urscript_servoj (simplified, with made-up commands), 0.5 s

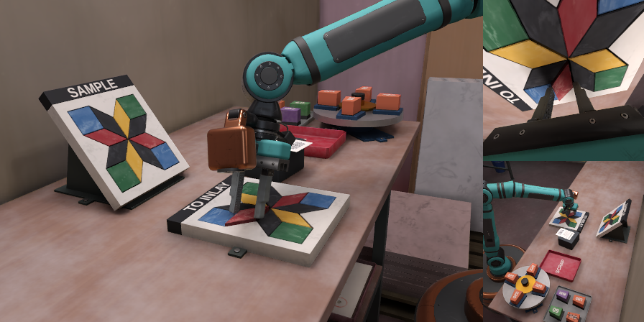R joints -56 6 105 20 56 -60, 396 609 42, -11 35 -93, -96 -28 0, 37. Camera -80 1077 367, 68 -65 -34, -70 -71 -3
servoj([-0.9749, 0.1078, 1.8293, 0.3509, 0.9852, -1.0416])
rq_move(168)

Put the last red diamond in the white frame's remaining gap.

servoj([-0.9751, 0.1094, 1.8304, 0.3515, 0.9838, -1.0418])
rq_move(133)
